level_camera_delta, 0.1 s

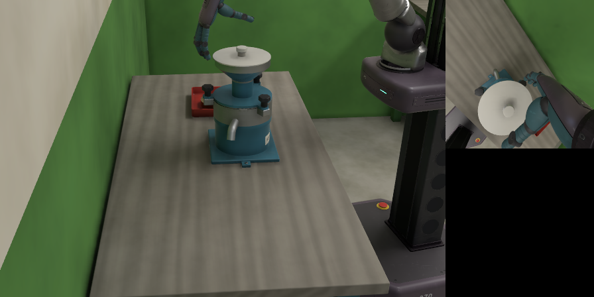R 17 459 1445, 55 82 18, -76 58 -29, 96, tips 15 -27 114, 21 121 114, 3 122 115, -13 123 111, -29 118 91. Base. Camera 784, 0 48 88, 100 0 0

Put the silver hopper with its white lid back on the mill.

R538455512497500510500t499500500i500500500m500500500r500500500l500500500 B500500500
